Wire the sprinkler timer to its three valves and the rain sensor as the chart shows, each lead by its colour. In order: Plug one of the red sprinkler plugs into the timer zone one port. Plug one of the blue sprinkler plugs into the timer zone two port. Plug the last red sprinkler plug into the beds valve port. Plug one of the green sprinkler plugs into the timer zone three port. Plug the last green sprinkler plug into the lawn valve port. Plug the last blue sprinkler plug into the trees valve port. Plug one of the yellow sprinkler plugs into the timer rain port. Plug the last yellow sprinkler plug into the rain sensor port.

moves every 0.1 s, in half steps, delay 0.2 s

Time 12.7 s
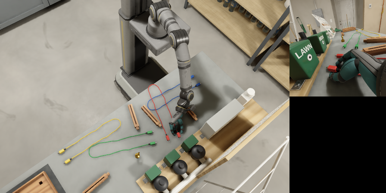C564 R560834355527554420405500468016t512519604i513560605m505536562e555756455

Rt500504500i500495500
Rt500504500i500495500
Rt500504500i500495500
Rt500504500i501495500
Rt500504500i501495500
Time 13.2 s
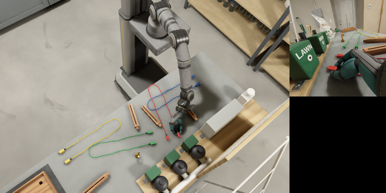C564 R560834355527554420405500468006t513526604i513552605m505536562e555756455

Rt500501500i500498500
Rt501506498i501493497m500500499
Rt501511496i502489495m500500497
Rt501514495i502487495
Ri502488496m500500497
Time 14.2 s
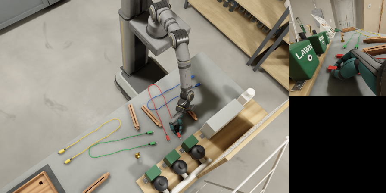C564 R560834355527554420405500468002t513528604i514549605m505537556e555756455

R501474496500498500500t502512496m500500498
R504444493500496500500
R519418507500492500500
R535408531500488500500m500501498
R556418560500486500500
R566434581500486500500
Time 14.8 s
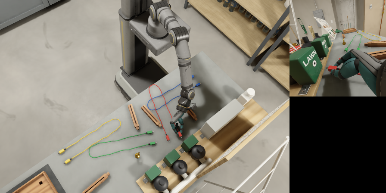C564 R562825355529554421406500465002t513528604i514549605m505537554e555746458

R573454594500486500500
R575464601500486500500
R577476601500486500500
R581484602500486500500
R582498600499486502500
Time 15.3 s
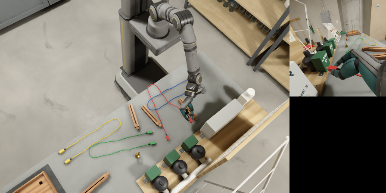C564 R577812373538554425411500455003t513528604i514549605m505538552e558731469

R584508599500486500500
R584520586502486501500
R584528570502486501500
R576536532500488500500
R566540496500490500500
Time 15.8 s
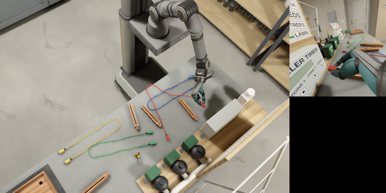C564 R595813394545554429416500446003t513528604i514549605m505538552e563727476

R548538470500492500500
R532530468
R519518476
R510510486
hold
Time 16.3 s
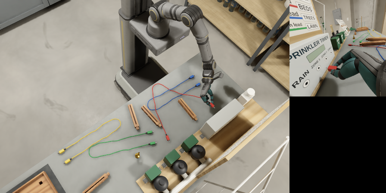C564 R607820393549554432419499441003t513528604i514549605m505538552e569736472

hold
hold
R505500489
R512500479502500501500
R516502473502502501500
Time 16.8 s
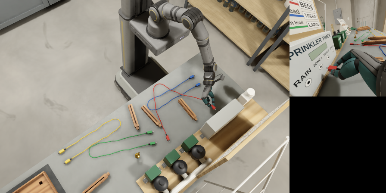C564 R609821391550554432419500441003t513528604i514549605m505538552e569737472

R513502475502502501500
R509502482
R508498488
R507498491
R508496494
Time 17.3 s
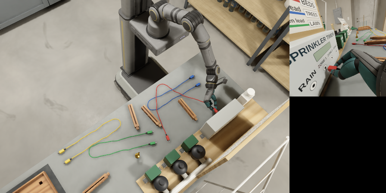C564 R611822387549555432419500442003t513528604i514549605m505538552e570740470

Rt503512496
hold
hold
hold
R506500493500504500500t502514495i502485494
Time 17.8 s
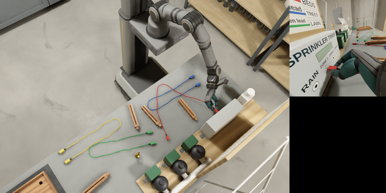C564 R612821386549555432419500442002t514528604i514549605m505538552e570741470

R511500491500508500500t503521491i503479490
R516500488500512500500t503522491i504479490
R518500488500512500500t504522491i504478490
R520500487500510500500
R518500487500508500500
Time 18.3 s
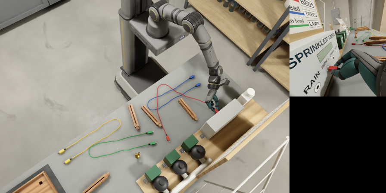C564 R613821385544555429415500447002t512529604i513549605m505538552e572743470

R516502486500506500500
hold
hold
hold
R505500495
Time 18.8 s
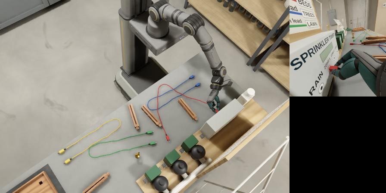C564 R614821384541556427413499451001t511530603i513550606m505538552e573746469

R501500498t507519492
R495500503
R493500504
R493498504
hold
hold
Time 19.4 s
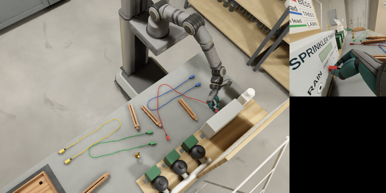C564 R614821385541555428413500450002t513529604i513550605m505538552e573744470

hold
R498498499t502511496i502488495
R499498498t499500500i500500501
R501498498t500499500i500501500
R498494501500498500500t501499500i500501500
R485476515500490500500t501498500i500502499
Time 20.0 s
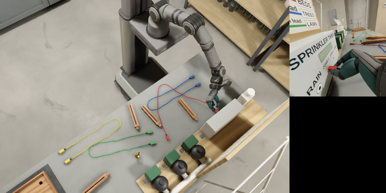C564 R613821385541555428413500450004t513528604i513551606m505538552e572744470

R470454531500478500500t501498500
R455442548500466500500t500492500i500509499m500499504
R449448556500458500500t499492501
R447464556502456501500i499507500m500499507
R449480554502454501500m500500505
